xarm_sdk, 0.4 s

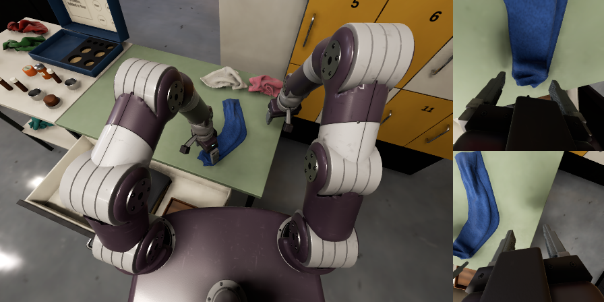R 498 -195 260, 27 0 -96, 13 -99 4, 60. L 406 76 174, 1 -1 -100, -78 -63 0, 94. Base. Head 0 60. Camera 9 -1 868, 50 0 -87, 0 -100 0
right.set_servo_cartesian([498.3, -194.7, 259.8, 177.8, -15.2, 8.0])
right.set_gripper_position(542)
left.set_servo_cartesian([405.6, 75.7, 173.6, -179.9, -0.6, -51.0])
left.set_gripper_position(846)
base.move(0.0, 0.0, 0.0)
head.move(-0.1, 60.0)

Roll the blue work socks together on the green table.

right.set_servo_cartesian([498.4, -194.6, 259.8, 177.8, -15.2, 8.0])
left.set_servo_cartesian([406.4, 72.0, 167.0, -179.9, -0.4, -50.5])
base.move(0.0, 0.1, 0.0)
